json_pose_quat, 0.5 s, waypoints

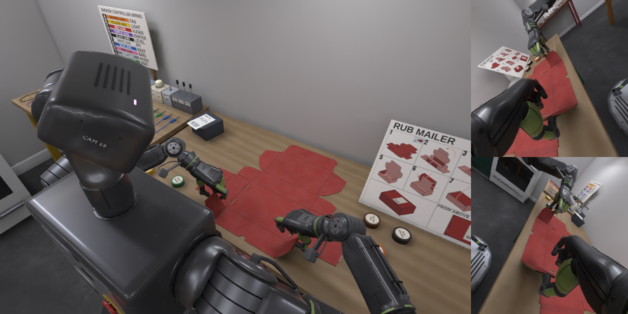R 370 -148 62, 4 20 -98, 18 96 20, 26, tips 17 19 106, 16 76 108, 6 43 74, -10 40 66, -21 39 59. L 372 138 62, 4 -20 -98, -16 97 -21, 26, tips 16 -19 106, 16 -76 107, 6 -43 74, -10 -40 66, -21 -39 59. Base. Camera -102 -349 797, 60 49 -64, 59 -80 -6
{"right": {"position": [0.370, -0.148, 0.062], "rotation": [0.012, 0.091, 0.991, 0.100], "gripper": 0.026, "thumb": [0.017, 0.019, 0.106], "index": [0.016, 0.076, 0.108], "middle": [0.006, 0.043, 0.074], "ring": [-0.010, 0.040, 0.066], "little": [-0.021, 0.039, 0.059]}, "left": {"position": [0.372, 0.138, 0.062], "rotation": [0.011, -0.082, 0.991, -0.103], "gripper": 0.026, "thumb": [0.016, -0.019, 0.106], "index": [0.016, -0.076, 0.107], "middle": [0.006, -0.043, 0.074], "ring": [-0.010, -0.040, 0.066], "little": [-0.021, -0.039, 0.059]}, "base": [0.000, 0.000, 0.000]}

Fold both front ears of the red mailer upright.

{"right": {"position": [0.370, -0.079, 0.062], "rotation": [0.021, 0.091, 0.974, 0.208], "gripper": 0.027, "thumb": [0.016, 0.018, 0.106], "middle": [0.007, 0.043, 0.074], "ring": [-0.010, 0.040, 0.065], "little": [-0.021, 0.039, 0.060]}, "left": {"position": [0.371, 0.070, 0.063], "rotation": [0.017, -0.081, 0.974, -0.213], "gripper": 0.027, "thumb": [0.017, -0.017, 0.106], "index": [0.016, -0.077, 0.107], "ring": [-0.010, -0.040, 0.065], "little": [-0.021, -0.039, 0.060]}}
